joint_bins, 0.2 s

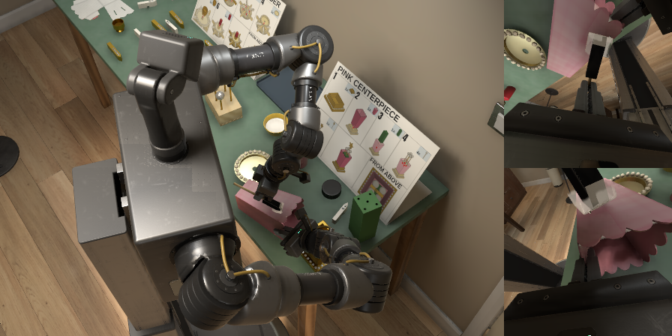R joints 57 -1 -129 71 -9 23 -138, 280 123 46, -48 67 -56, 82 58 0, 2. L joints 78 18 -119 127 -70 -7 -12, 240 182 171, -36 13 -92, -48 -87 7, 3. Torso joints 925. Base. Camera 91 -679 1565, 9 56 -82, 97 -24 -6

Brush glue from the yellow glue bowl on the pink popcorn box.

128 129 128 129 128 128 128 1 123 146 120 140 128 113 122 1 128 128 128 128
